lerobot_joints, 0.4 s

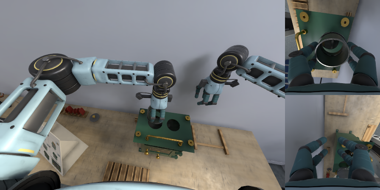R joints 90 63 -85 109 -88 95 46, 453 -271 385, 0 0 -100, -100 0 0, 26, tips 19 -21 131, 19 21 131, -19 21 131, -19 -21 131. L joints 95 10 -93 99 -86 87 88, 385 -47 361, 0 1 -100, 100 0 0, 68, tips 19 42 131, 19 -43 131, -19 -43 131, -19 42 131. Torso joints 850. Base. Camera 132 1 785, 64 4 -77, 6 -100 0
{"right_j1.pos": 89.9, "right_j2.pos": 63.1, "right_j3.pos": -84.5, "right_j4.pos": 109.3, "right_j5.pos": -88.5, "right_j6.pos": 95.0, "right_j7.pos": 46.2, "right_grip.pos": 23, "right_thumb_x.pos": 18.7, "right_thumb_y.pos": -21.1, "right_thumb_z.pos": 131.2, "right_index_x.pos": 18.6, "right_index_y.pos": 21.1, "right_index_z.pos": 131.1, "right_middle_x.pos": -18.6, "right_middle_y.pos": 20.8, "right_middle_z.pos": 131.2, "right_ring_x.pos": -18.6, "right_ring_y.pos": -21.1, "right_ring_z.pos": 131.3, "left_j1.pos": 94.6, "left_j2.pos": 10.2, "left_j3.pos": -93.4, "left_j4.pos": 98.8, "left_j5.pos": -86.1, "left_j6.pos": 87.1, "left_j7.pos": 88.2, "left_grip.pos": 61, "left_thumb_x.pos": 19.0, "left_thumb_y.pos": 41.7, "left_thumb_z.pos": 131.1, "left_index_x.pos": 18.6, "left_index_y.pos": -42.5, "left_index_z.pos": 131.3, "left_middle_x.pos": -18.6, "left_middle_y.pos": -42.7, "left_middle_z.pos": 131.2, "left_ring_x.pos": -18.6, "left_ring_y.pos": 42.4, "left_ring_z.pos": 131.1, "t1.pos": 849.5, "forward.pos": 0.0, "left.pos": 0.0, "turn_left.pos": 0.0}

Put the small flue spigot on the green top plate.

{"right_j1.pos": 89.8, "right_j2.pos": 63.1, "right_j3.pos": -84.5, "right_j4.pos": 109.4, "right_j5.pos": -88.4, "right_j6.pos": 94.9, "right_j7.pos": 46.2, "right_grip.pos": 24, "right_thumb_x.pos": 18.7, "right_thumb_y.pos": -21.9, "right_thumb_z.pos": 130.8, "right_index_x.pos": 18.6, "right_index_y.pos": 21.8, "right_index_z.pos": 130.7, "right_middle_x.pos": -18.6, "right_middle_y.pos": 20.9, "right_middle_z.pos": 131.1, "right_ring_x.pos": -18.6, "right_ring_y.pos": -21.4, "right_ring_z.pos": 131.4, "left_j1.pos": 93.9, "left_j2.pos": 8.5, "left_j3.pos": -93.9, "left_j4.pos": 97.5, "left_j5.pos": -86.9, "left_j6.pos": 86.1, "left_j7.pos": 88.7, "left_grip.pos": 47, "left_thumb_x.pos": 18.9, "left_thumb_y.pos": 33.8, "left_thumb_z.pos": 131.0, "left_index_x.pos": 18.6, "left_index_y.pos": -28.6, "left_index_z.pos": 130.4, "left_middle_x.pos": -18.6, "left_middle_y.pos": -28.8, "left_middle_z.pos": 130.3, "left_ring_x.pos": -18.6, "left_ring_y.pos": 29.3, "left_ring_z.pos": 130.2, "t1.pos": 849.7, "forward.pos": -0.1, "left.pos": 0.2, "turn_left.pos": 0.0}
